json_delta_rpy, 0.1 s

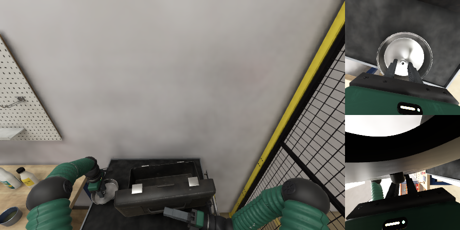R 379 20 215, 22 97 7, 20 2 -98, 22. L 560 411 29, 0 1 -100, -99 -12 0, 34. Base. Camera 122 -1 874, 83 -1 -56, -1 -100 0

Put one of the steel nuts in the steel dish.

{"right": {"grip": 0.00}, "left": {"position": {"x": -0.1, "y": 0.1, "z": 3.7}}}
